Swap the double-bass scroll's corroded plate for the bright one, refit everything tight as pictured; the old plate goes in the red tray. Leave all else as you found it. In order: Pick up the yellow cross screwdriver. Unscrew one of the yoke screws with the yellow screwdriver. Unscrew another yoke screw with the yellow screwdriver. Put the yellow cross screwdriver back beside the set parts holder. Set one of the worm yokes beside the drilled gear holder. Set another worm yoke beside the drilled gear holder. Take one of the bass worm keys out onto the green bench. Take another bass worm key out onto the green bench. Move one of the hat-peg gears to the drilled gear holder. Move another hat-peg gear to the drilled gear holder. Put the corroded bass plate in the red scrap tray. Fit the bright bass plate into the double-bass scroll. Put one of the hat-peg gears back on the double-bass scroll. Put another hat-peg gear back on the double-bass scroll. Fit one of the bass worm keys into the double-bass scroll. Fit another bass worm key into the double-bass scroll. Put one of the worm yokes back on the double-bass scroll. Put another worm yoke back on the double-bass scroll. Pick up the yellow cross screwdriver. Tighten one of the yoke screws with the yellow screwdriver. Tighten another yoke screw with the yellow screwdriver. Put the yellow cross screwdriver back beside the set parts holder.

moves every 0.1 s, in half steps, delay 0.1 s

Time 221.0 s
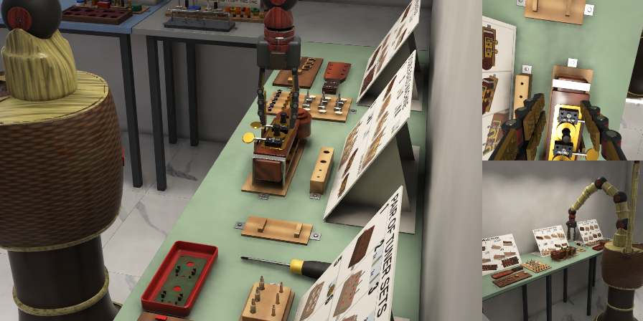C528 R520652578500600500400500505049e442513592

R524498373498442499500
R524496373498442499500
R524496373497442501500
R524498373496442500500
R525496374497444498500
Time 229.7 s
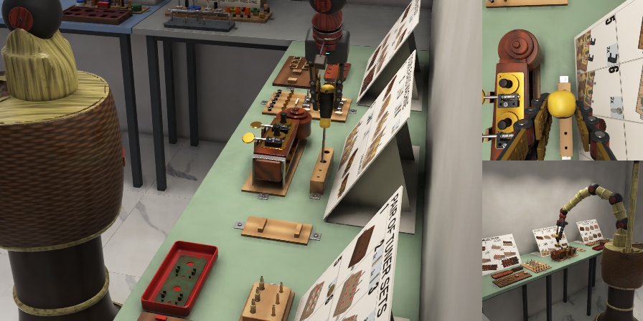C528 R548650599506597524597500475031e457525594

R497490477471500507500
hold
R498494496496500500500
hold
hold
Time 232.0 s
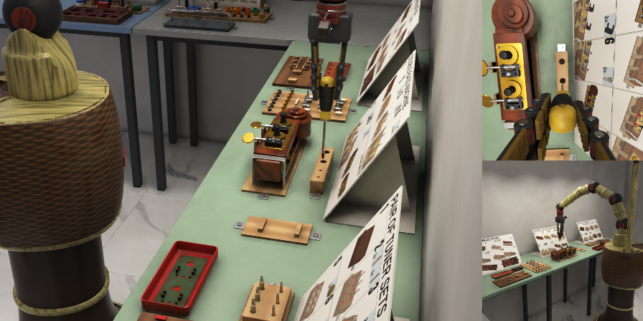C528 R548642593500600500597500475031e455521599

R495428502500496500500
R491416504500488500500
R483422509500468500500
R472442516500446500500
R461462524500422500500
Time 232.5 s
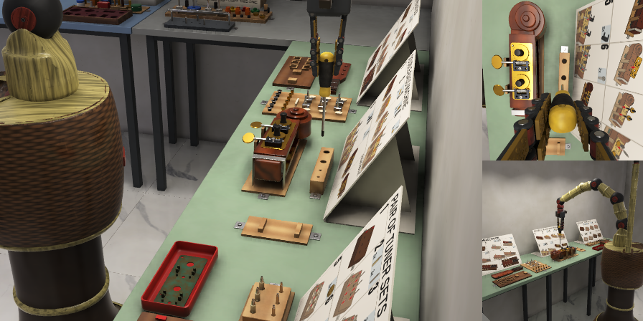C528 R546626594500600500599500486031e448514599

R454476529499406502500
R448488530499396502500
R448496530501394503500
R448500530502396501500
R452500528502402501500
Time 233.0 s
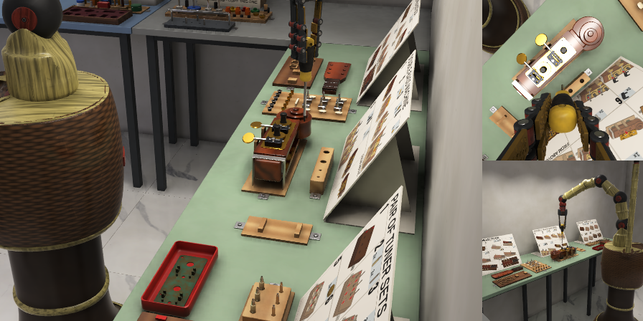C528 R535621601500600500576500564031e438508602

R457502524499420502500
R460506521499442502500
R467512518502468501500
R473514515502488501500
R482510508
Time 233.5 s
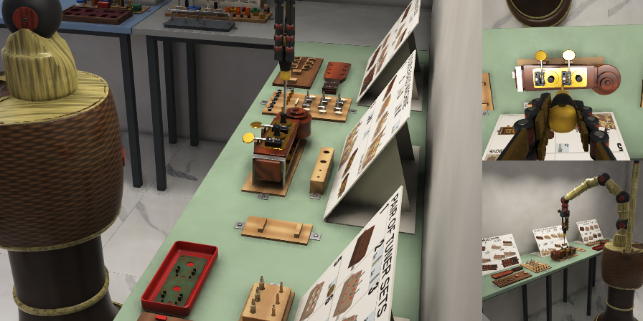C528 R524623608499600500523500597031e431505605

hold
hold
hold
R498506499
R498514499
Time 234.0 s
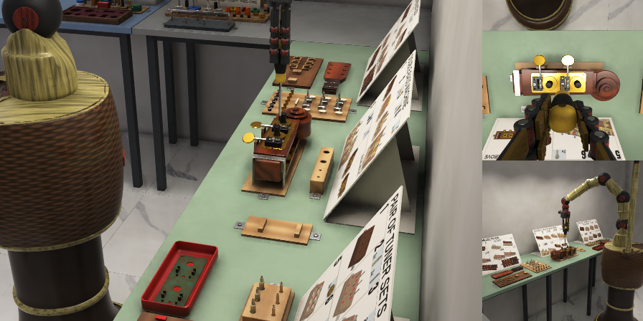C528 R522625609498600501523500597031e431505605

R498514499
R498508499
R498506499
R497506498500506500500
R497506498500544500500
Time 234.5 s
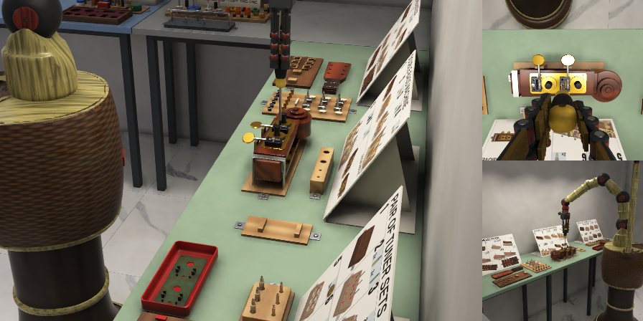C528 R522628610499600501523500597031e432506605

R498506499500588500500
R498506499502610501500
R498506499502614501500
R497506498501614498500
R497506498501614498500
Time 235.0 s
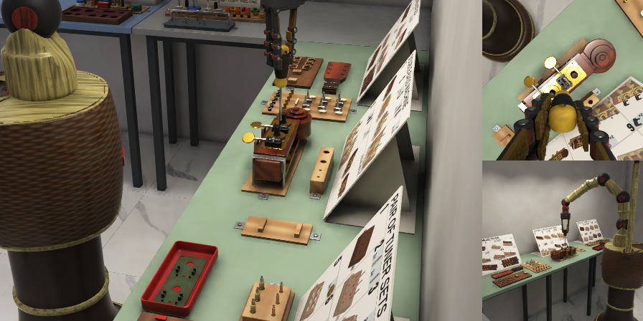C528 R523628610499600501587500549031e432506605

R497506498501614498500
R498506499502616501500
R498506499502616501500
R497506498501614498500
R495506497501614498500
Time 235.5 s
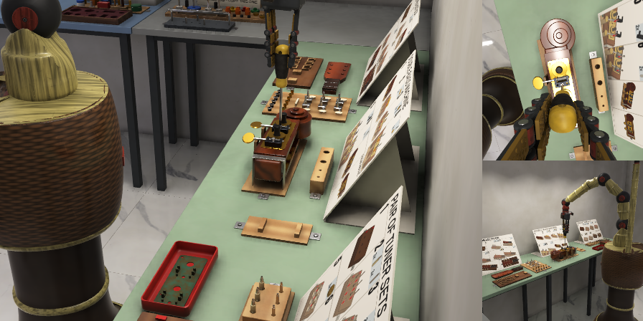C528 R523628610500600501587500450031e432505605

R497506498501614498500
R497506498501614498500
R497506498500614500500
R497506498503616499500
R497506498503616499500
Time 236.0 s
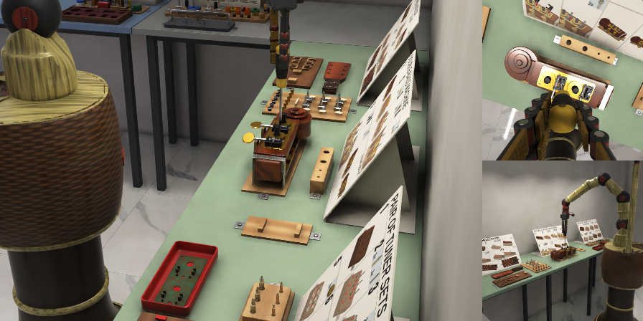C528 R523628610501600499502499400031e431505606

R497506498501614498500
R497506498500614500500
R497506498503614499500
R497506498503614499500
R497506498501616498500
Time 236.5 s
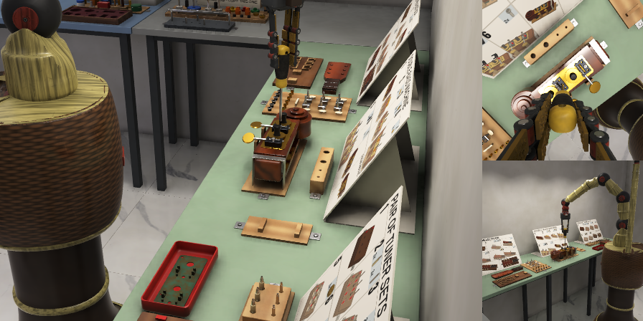C528 R523628610500600499415499447031e432505606

R497506498501616498500
R497506498501614498500
R497506498501614498500
R497504498501614498500
R497504498501614498500
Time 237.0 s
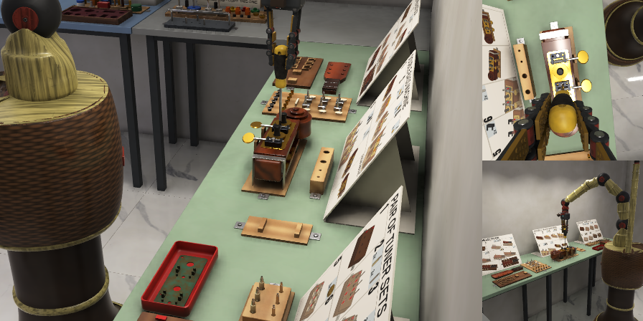C528 R522628610499600499411499546031e432506606

R497504498503616499500
R497504498502608501500
R497504498500568500500
R497504498500526500500
R497504498500506500500
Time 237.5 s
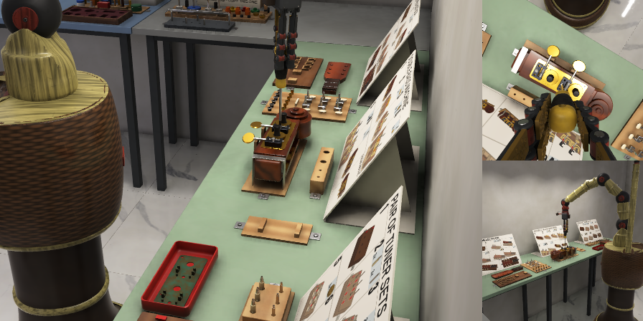C528 R522628610498600500473499596031e433506605

hold
hold
R497494498
R497486498500492500500
R497484498500452500500
R497490501500408500500
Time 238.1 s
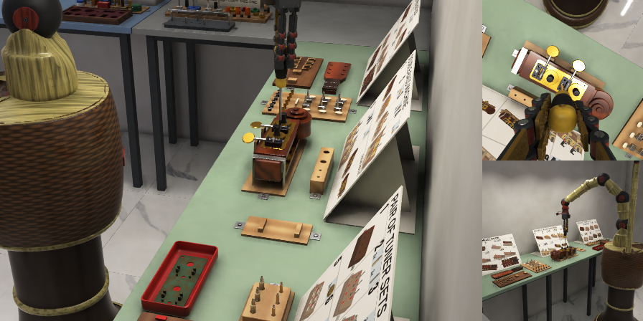C528 R522627609498600500472499596031e432505605

R497496501500388500500
R498496499500384500500
R498496496500384500500
R498496496500384500500
R498496499500384500500
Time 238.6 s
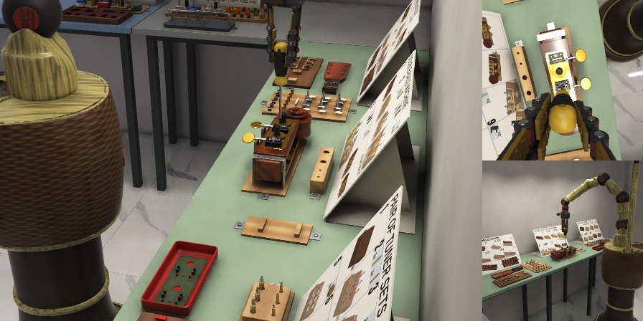C528 R522627609499600499405499532031e431505606

R498496499500382500500
R498496499500382500500
R498498499500384500500
R499496497500384500500
R499496497500382500500
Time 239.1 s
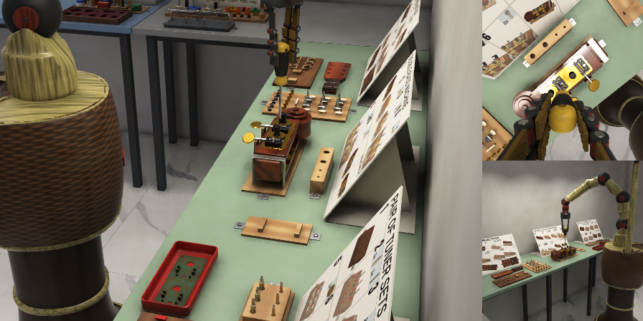C528 R522627610500600499426499433031e431504606

R498496499500382500500
R497498498498384499500
R497496498499384497500
R498496499500382500500
R498496499500382500500
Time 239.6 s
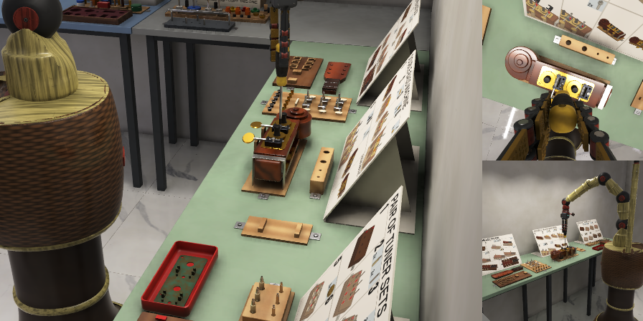C528 R522627609501600500523499403031e430504605

R498498499500384500500
R498496499500384500500
R497496498498382499500
R497496498498382499500
R496498500500390500500
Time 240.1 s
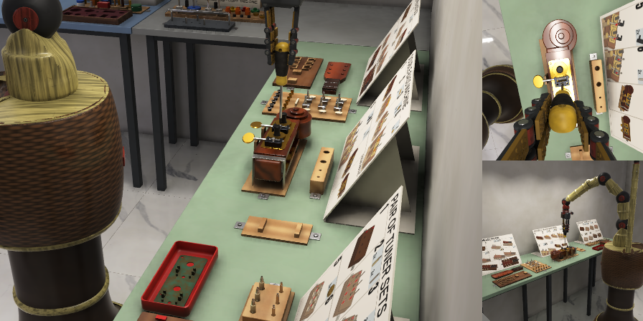C528 R523627609501600501597500474031e431504605

R498496499500430500500
hold
R498496499500496500500
hold
hold
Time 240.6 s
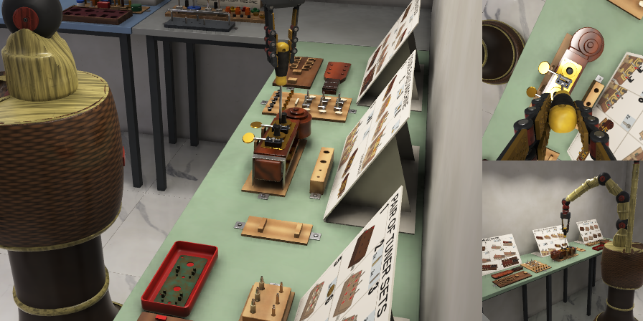C528 R522627609500600501596500526031e431504605

R498502499
R498506499
R498508499
R498506499500508500500
R496502500500546500500
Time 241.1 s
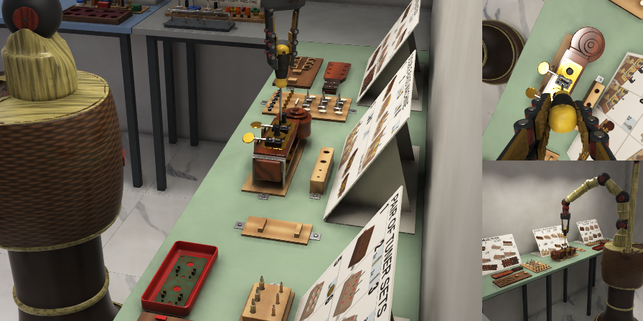C528 R523628610500600501597500526031e432505605

R496502500500590500500
R497502498500614500500
R497502498502618501500
R497502498502618501500
R497502498502618501500
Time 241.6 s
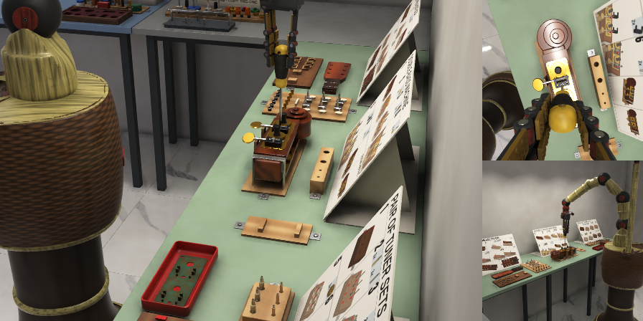C528 R522628610501600501583500444031e431505605

R497502498500618500500
R497502498500620500500
R497502498500620500500
R497502498503618499500
R497502498503618499500
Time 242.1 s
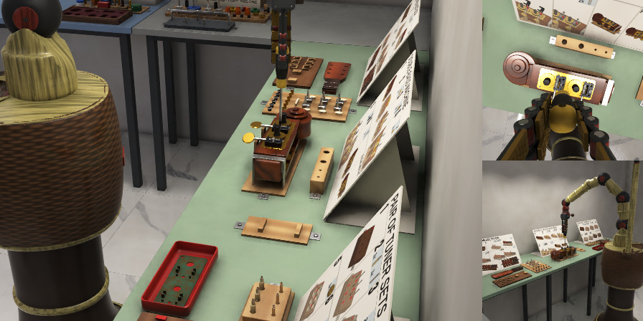C528 R522628610501600499490499400031e431505606

R497502498502618501500
R497504498502618501500
R496504500500618500500
R496504500501620498500
R497504498501620498500
